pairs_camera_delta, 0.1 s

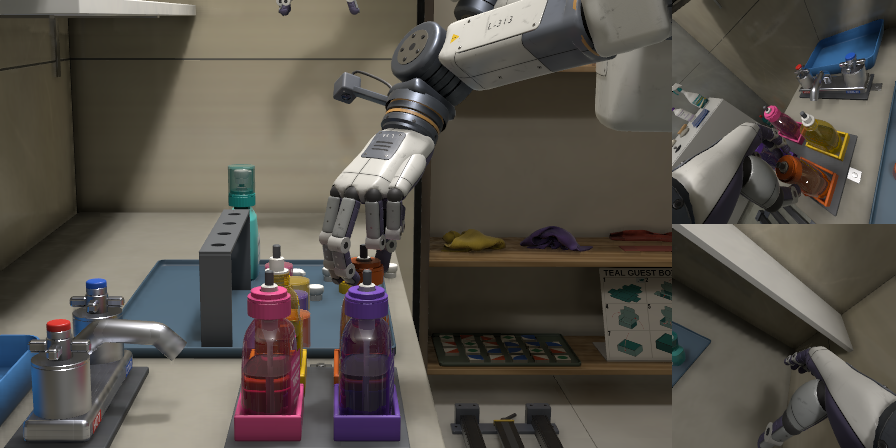R -28 -357 1735, 0 98 19, -99 -3 16, 96, tips 15 -12 123, 21 106 124, 4 106 125, -13 107 122, -28 104 102. L 28 41 1058, -1 98 20, 60 -15 79, 46, tips 15 -16 124, 24 -77 125, 7 -77 125, -10 -40 66, -21 -39 59. Base. Camera 377, 0 -98 -19

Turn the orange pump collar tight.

R: position x=+0 y=+0 z=+0 thumb thumb_x=+0 thumb_y=+0 thumb_z=+0 | L: position x=+0 y=+1 z=+0 rotation rx=+0.0 ry=-30.3 rz=-6.5 grip=+1 thumb thumb_x=+0 thumb_y=+0 thumb_z=+0 index index_x=+0 index_y=+0 index_z=+0 middle middle_x=+0 middle_y=+0 middle_z=+0 ring ring_x=+0 ring_y=+0 ring_z=+0 little little_x=+0 little_y=+0 little_z=+0 | base forward=+0 left=+0 turn_left=+0.0
